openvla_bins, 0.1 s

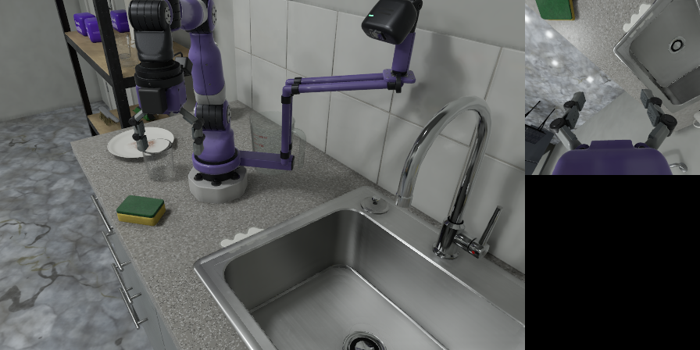R -149 -39 638, 1 84 54, 99 7 -14, 82. Camera 1491, -1 -84 -54

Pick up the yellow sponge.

117 131 137 128 114 119 255
